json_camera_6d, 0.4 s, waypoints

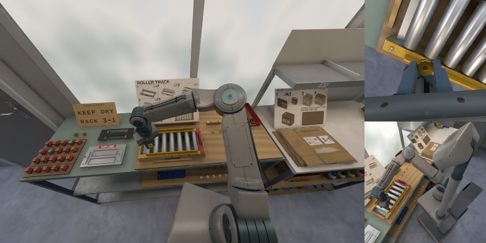R -176 132 672, 0 67 74, 81 -44 39, 23. Base. Head 18 48. Camera 733, 0 -67 -74
{"arm": {"position": [-0.176, 0.132, 0.672], "rotation": [-0.587, -0.597, 0.547, 0.810, -0.436, 0.393], "gripper": 0.023}, "base": [0.000, 0.000, 0.000], "head": [0.314, 0.837]}

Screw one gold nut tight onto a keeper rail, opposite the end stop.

{"arm": {"position": [-0.239, 0.154, 0.652], "rotation": [-0.913, -0.303, 0.272, 0.407, -0.677, 0.613], "gripper": 0.019}, "base": [0.000, 0.000, 0.000], "head": [0.314, 0.837]}
